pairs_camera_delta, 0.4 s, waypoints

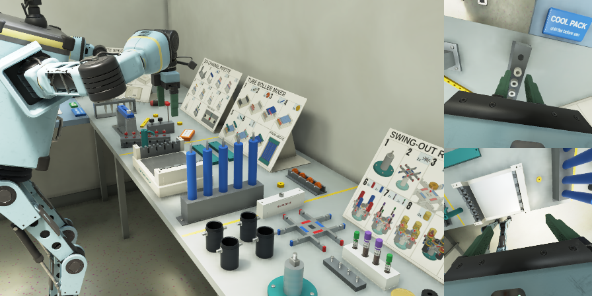R -173 -130 1409, 0 93 38, 45 34 -82, 110. L -595 -272 2230, 0 93 38, -43 -34 84, 30. Base. Camera 1508, 0 -93 -38

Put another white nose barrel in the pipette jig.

R: position x=+0 y=+0 z=+0 | L: position x=+1 y=+25 z=+8 rotation rx=+0.3 ry=+0.0 rz=-0.1 | base forward=+0 left=+0 turn_left=+0.0
